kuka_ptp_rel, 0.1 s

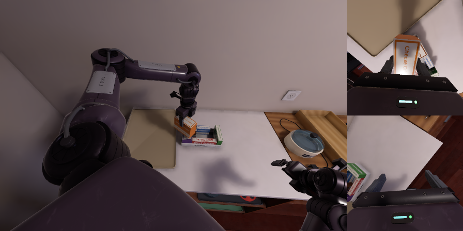R joints 10 -7 -4 108 -18 -92 27, 556 -126 198, 43 12 -90, -7 -98 -17, 110. L joints 99 63 -112 97 -76 2 37, 471 356 187, 0 0 -100, 100 7 0, 56. Torso joints 844. Base. Head 47 47. Camera 110 61 734, 46 50 -74, 73 -68 0

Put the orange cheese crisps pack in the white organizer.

R: PTP_REL {A1 0.10, A2 -0.08, A3 0.01, A4 0.13, A5 0.00, A6 -0.24, A7 -0.03}
L: PTP_REL {A1 0.77, A2 -4.62, A3 -1.28, A4 -3.23, A5 0.66, A6 1.92, A7 7.56}
L: GRIP(50.2)
SET_torso({t1 -1.5})
